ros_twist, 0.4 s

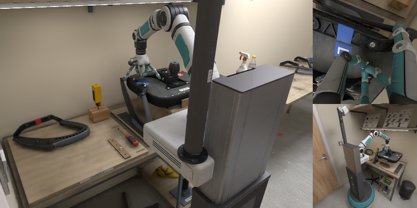R 711 -137 259, -2 -3 -100, 82 -57 0, 4, tips 0 -11 133, 98 -32 141, 5 6 131, -7 10 133, -107 -35 134. Base. Camera -438 608 791, 71 -53 -46, -59 -81 2

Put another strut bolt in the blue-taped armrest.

twist: {linear: {x: -0.001, y: 0.001, z: 0.047}, angular: {x: 0.00, y: 0.00, z: 0.00}}
gripper: {position: 0.000}
thumb: {thumb_x: 0.000, thumb_y: 0.000, thumb_z: 0.000}
index: {index_x: -0.004, index_y: 0.001, index_z: 0.001}
middle: {middle_x: 0.000, middle_y: 0.000, middle_z: 0.000}
ring: {ring_x: 0.000, ring_y: 0.000, ring_z: 0.000}
little: {little_x: 0.017, little_y: 0.006, little_z: 0.011}
cmd_vel: {linear: {x: 0.000, y: 0.000}, angular: {z: 0.000}}
